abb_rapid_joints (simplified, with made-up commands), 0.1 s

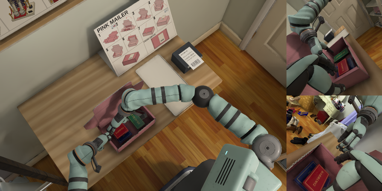R joints 101 19 -81 55 137 -64 -24, 555 124 958, 0 0 -100, 2 100 0, 81, tips 13 -10 103, 18 88 105, 3 89 105. L joints 83 78 -74 96 -68 59 114, 527 222 977, 3 -10 -99, -29 95 -10, 32, tips 13 -17 105, 18 -61 106, 4 -61 105. Torso joints 218. Base. Camera 217 257 2222, 28 -23 -93, -64 -77 0
T_ROB_R: MoveAbsJ [101.4,18.7,-81.0,54.9,137.0,-64.2,-23.8], v10, fine, tool0;
T_ROB_R: g_MoveTo 80.6;
T_ROB_R: Set_thumb [12.6,-10.2,103.3];
T_ROB_R: Set_index [17.6,87.8,104.7];
T_ROB_R: Set_middle [3.5,89.0,105.5];
T_ROB_L: MoveAbsJ [82.9,78.2,-74.3,96.4,-67.7,59.1,114.0], v10, fine, tool0;
T_ROB_L: g_MoveTo 31.8;
T_ROB_L: Set_thumb [12.6,-16.9,104.7];
T_ROB_L: Set_index [17.8,-61.2,105.6];
T_ROB_L: Set_middle [3.7,-61.4,105.0];
Set_torso [218.3];
Set_base [0.0,0.0,0.0];

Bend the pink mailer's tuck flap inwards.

T_ROB_R: MoveAbsJ [102.5,19.2,-80.2,54.7,138.1,-66.1,-22.7], v150, fine, tool0;
T_ROB_R: Set_thumb [12.7,-10.3,103.2];
T_ROB_R: Set_index [17.5,88.6,104.5];
T_ROB_R: Set_middle [3.6,88.5,105.4];
T_ROB_L: MoveAbsJ [82.9,78.1,-74.4,96.2,-67.7,59.1,113.9], v10, fine, tool0;
T_ROB_L: g_MoveTo 32.1;
T_ROB_L: Set_thumb [12.6,-16.6,104.7];
T_ROB_L: Set_index [17.8,-61.3,105.5];
T_ROB_L: Set_middle [3.8,-61.5,104.9];
Set_base [-0.1,0.0,0.0];
